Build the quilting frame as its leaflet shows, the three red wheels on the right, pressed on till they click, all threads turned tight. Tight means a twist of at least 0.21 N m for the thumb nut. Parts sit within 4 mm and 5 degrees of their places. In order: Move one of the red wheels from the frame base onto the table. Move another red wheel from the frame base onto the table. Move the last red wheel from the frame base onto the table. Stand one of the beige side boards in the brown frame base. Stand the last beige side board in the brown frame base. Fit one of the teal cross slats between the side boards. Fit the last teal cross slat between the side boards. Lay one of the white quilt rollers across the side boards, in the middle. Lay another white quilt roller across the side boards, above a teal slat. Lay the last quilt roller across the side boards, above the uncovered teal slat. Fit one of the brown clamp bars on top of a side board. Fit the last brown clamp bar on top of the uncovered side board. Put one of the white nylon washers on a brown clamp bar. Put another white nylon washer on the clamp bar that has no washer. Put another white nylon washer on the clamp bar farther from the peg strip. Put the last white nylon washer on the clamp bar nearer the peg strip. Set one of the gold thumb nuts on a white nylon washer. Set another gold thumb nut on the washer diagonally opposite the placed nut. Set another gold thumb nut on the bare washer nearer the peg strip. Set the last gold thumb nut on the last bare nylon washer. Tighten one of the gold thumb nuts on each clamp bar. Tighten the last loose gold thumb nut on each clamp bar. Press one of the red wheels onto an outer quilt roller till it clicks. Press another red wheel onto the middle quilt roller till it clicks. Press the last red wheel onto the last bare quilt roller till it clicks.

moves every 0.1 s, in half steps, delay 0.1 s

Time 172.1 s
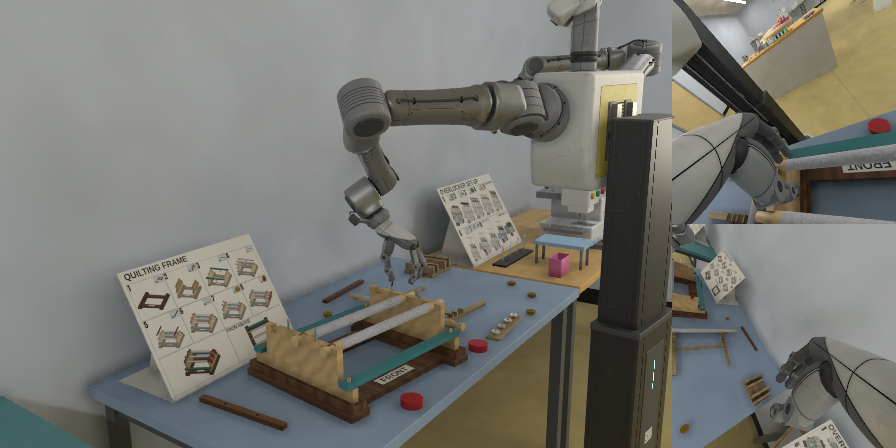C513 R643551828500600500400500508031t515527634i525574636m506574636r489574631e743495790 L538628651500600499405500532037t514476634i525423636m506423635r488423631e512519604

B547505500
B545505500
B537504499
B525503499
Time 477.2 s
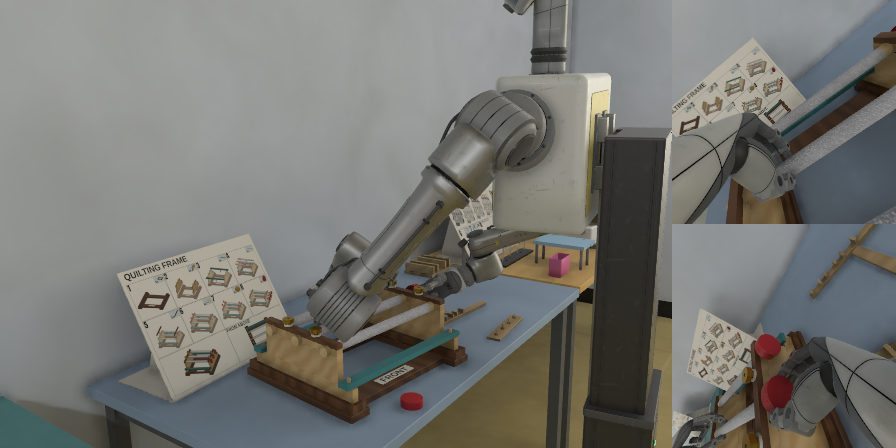C513 R551651684429503430444558560042t514521634i526579635m507579636r489547560e670587675 L492649624500600500571500430017t516465634i527432635m508432635r489453560e501597517

R491498489t500541486 L504498500t503461481
R491498489t500541486 L506498504t503461481
R492498486t500541486 L511498506500502500500t503461481
R489498483500500500500t500541485m500479492 L512496508t503461481
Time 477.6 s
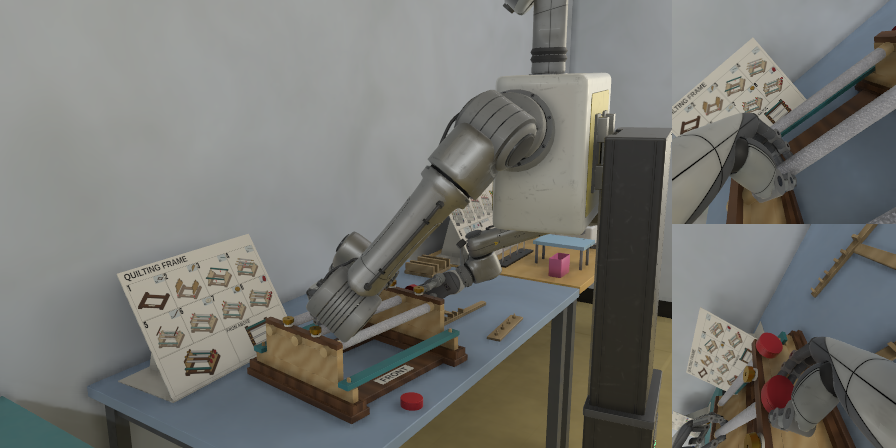C513 R550651683428503430444557560041t514521634i525578635m507579635r489547560e670587676 L492649624500600500571500430017t516465634i526432635m507432635r489453560e501597517

R486498482t500541485 L515496509t503461481
R485496480t504542485m499479492 L515498511t505460480i496521492m498519491
R485496480t505542486 Lt505460480
R488496481t504542486 Lt505460480m499519491
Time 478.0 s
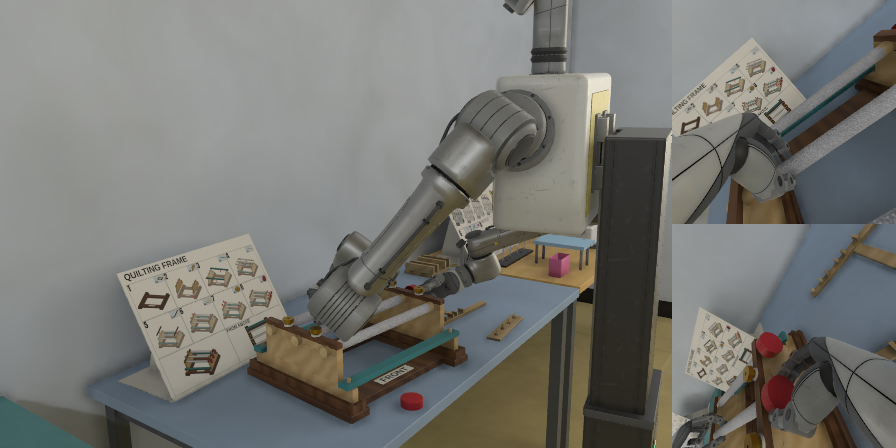C513 R550651682428504431445557560041t514521633i525578635m507578635r489547560e670587676 L492649624499600499571500430018t516466634i525432635m506432635r489453560e501597518

R492496486t504542486 L511496506t505460480
R495496489t504542486 L508496503t505460480
R500496494t504542486 L506498498t505460480e496496500
R503498497t504542486 L502498495t505460480
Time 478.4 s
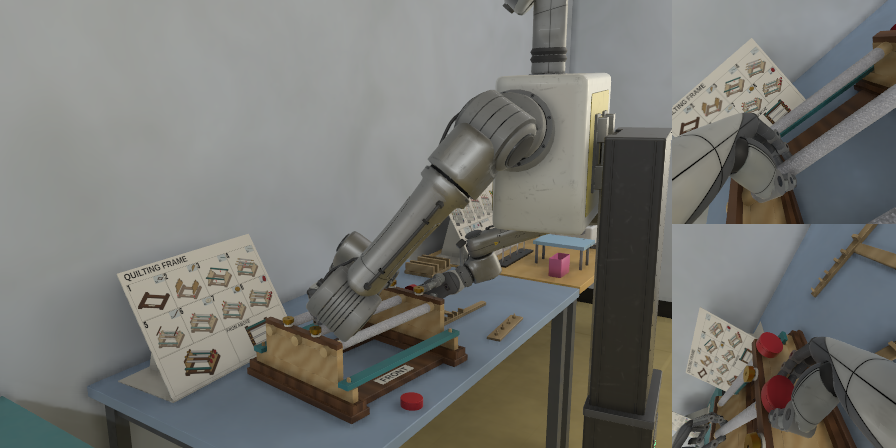C513 R550651682428504430445558560041t514521634i525578635m506578635r489547560e670587676 L492649624499600500571500429018t516466634i525432635m506432635r489453560e501597518

R504498500t504542486 L500498494t505460481
R508498503t504542485 L498498494t505460481
Rt504538488i498481496m500481494 L497498493t505461481
Rt504542485i498479494m500479492 Lt505461481
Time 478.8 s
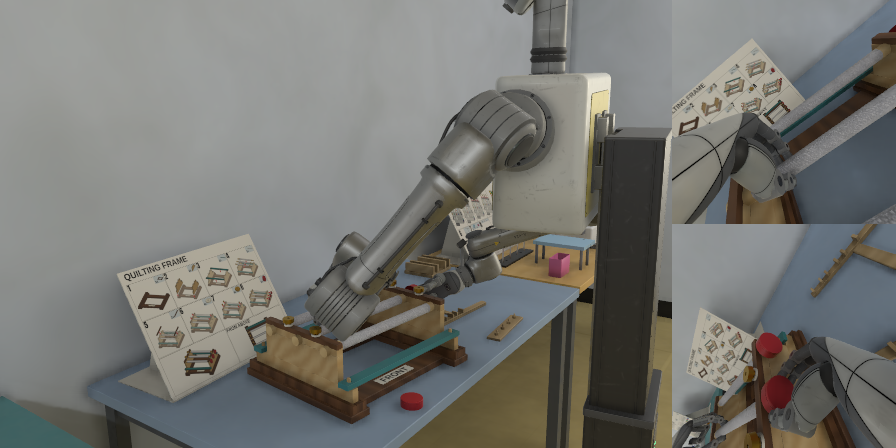C513 R550651683428503430444558560042t514521634i525578635m506578635r489547560e670587675 L492649624500600500571500429017t516465634i525432635m506432635r489453560e501597517

Rt504542485 L495498493t505461481
Rt504542486 Lt505461481
Rt503532491i498484496m499484494 Lt504469487i498516494m499515493
R504496500t501511498i499495499m500494498 L498498494t501489497i499506498m500505498
R501496497t500499500i500501500m500501500 L498498496t500501500i500499500m501500500
Lm500499500
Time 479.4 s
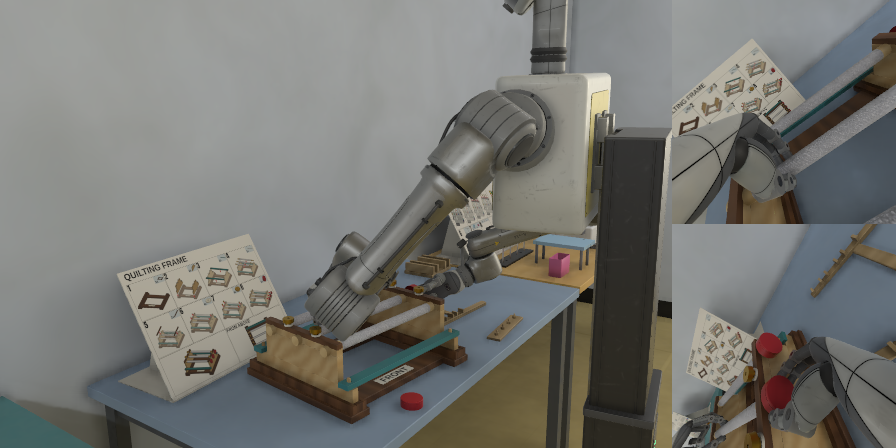C513 R550651683428503430444558560043t514520634i526579635m507580636r489547560e670587675 L492649624500600500571500429019t516466634i526431635m506431635r489453560e501597517

L500498496i500499500
Rt500500499i500501500m500501500 Lt500500499m500499500
Rt500498500i500503500m500502500 Lt500502500i500497500m500497500
Rt499494500i500507500m500506500r500498503 Lt499507500i500493500m500493500r500502503
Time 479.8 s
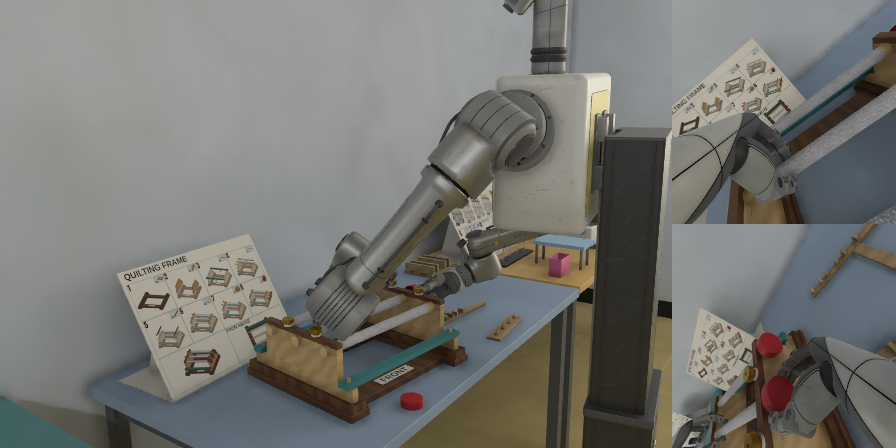C513 R550650683428503430444558560047t513518633i526581635m507582636r489547560e670587676 L492648624500600500571500429023t515468634i526429636m507429635r489453560e501597517

Rt499493500i500509500m500510499r500499505 Lt499508500i500492500m500493500r500503507
Rt499495500i500506500m500507499r500499506 Lt499506500i500496500m500496500r500503507
R504498498t500498500m500503500r500499506 Lt500502500i500500499m501500500r500501506
R515498511m500499500r500499505 Li500501500m500501500r500500504
